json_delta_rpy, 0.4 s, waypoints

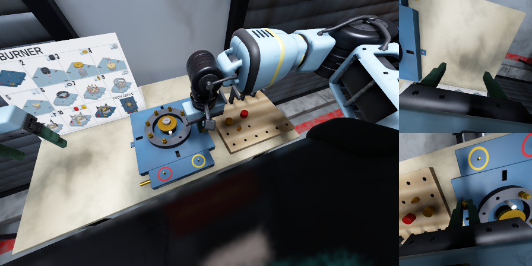R 423 -135 66, -1 -1 -100, 1 100 -1, 13. L 479 303 136, 0 0 -100, 1 100 0, 87. Base. Head -22 58. Camera 185 -26 451, 49 -20 -85, -37 -93 0

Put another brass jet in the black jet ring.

{"right": {"position": {"x": 17.0, "y": 75.5, "z": -1.8}, "rotation": {"roll": 0.4, "pitch": -0.6, "yaw": 0.0}, "grip": 0.00}, "left": {"position": {"x": 0.0, "y": -0.1, "z": 0.8}, "rotation": {"roll": -0.1, "pitch": -0.1, "yaw": 0.0}}, "base": {"forward": -0.1, "left": -0.1, "turn_left": 0.0}, "head": {"pan": 0.1, "tilt": 0.0}}
